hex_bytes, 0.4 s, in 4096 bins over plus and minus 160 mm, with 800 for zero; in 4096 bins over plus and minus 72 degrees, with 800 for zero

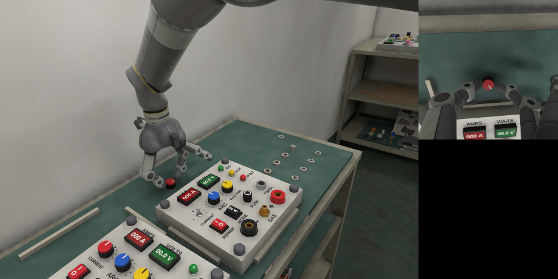R -130 453 633, 4 100 4, 71 -5 70, 31, tips 0 -29 176, 30 124 157, 0 26 178, -30 124 157. Base. Camera 501, -2 48 88, 100 5 0

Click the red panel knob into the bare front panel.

808803848800800800F1680083B80A8008267E68007E68078008197DA800800800
